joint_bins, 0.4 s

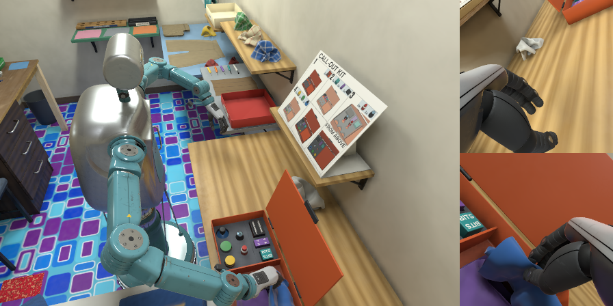R joints 78 94 -101 81 165 -23 -83, 448 -586 92, 28 6 -96, 94 19 29, 0, tips 16 43 123, 22 57 125, 5 56 125. L joints 74 71 -80 121 83 -41 -1, 438 205 128, 0 -13 -99, -64 76 -10, 40, tips 15 -20 124, 21 -74 125, 4 -74 125. Torso joints 296. Base. Camera 234 -949 1012, 17 73 -66, 97 -23 0

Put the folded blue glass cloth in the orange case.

163 131 85 124 124 114 117 0 128 128 128 128 128 128 128 128 128 128 128 128 128 128 128 128 106 128 128 128 128 128 128 128 128 128 128 128 128 128
